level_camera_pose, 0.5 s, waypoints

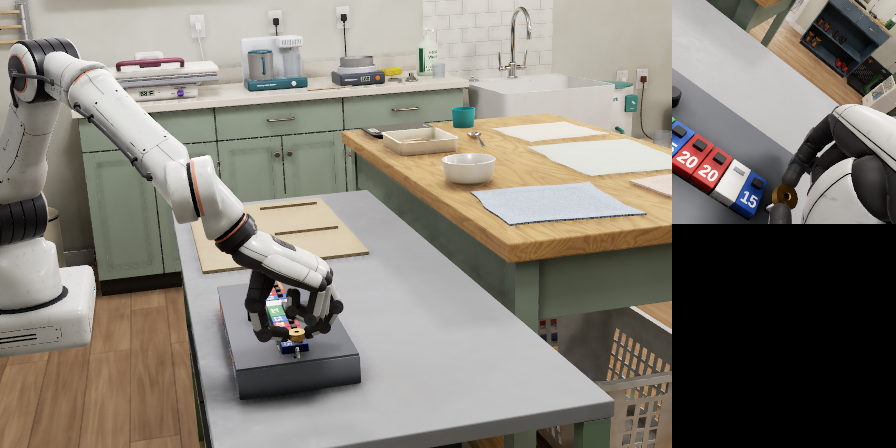R -85 526 1202, 0 100 -1, 98 0 21, 9, tips 25 45 154, 25 87 156, 9 64 89, -14 60 79, -31 60 72. Base. Camera 605, -1 27 96, 100 5 0
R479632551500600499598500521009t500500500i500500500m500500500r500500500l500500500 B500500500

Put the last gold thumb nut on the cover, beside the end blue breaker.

R479634550500600498598500521000t501507498i501493497l501499501
